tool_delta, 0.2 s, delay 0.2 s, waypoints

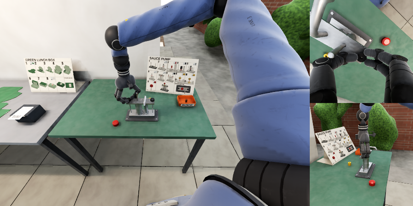R -165 462 539, -1 100 -1, -87 -1 -50, 15, tips 0 -21 158, 15 15 160, -15 19 161. Camera 608, 0 67 74, 100 0 0

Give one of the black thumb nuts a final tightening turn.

R499500500501500501485t500512495i500488493m500484491
